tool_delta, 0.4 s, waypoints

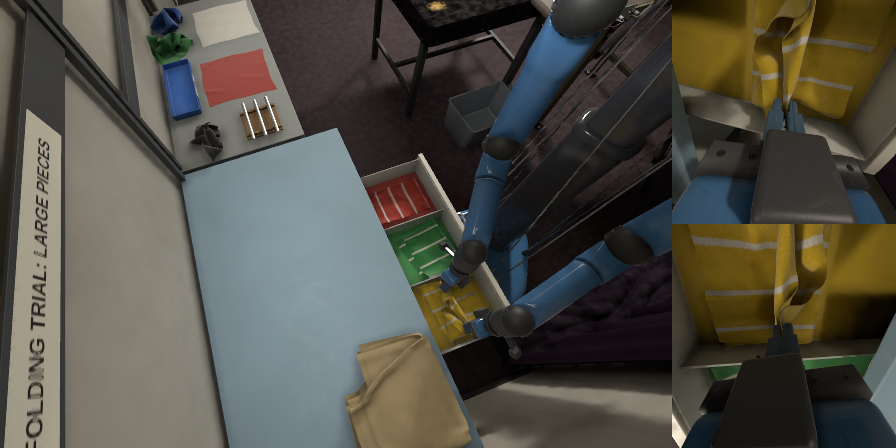R 329 1078 241, -10 97 -22, -81 -21 -55, 3. L 383 1065 110, -18 98 4, 92 16 35, 9. Base. Camera 1826, -4 91 41, 100 4 0

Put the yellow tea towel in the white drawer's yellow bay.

R505472513503501487497 L498533513497501500497 B500500500
